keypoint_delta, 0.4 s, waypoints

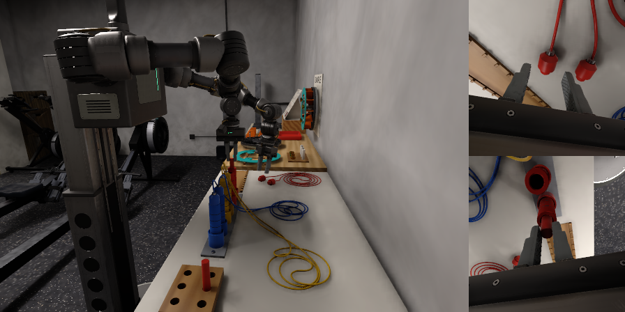R -17 290 1033, 0 100 0, -99 0 14, 17. L 132 416 1254, -17 98 -12, 58 0 -82, 46. Base. Camera 474, -1 26 96, 100 2 0

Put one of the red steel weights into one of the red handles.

R499527500484499503517499498 L500500500 B500500500
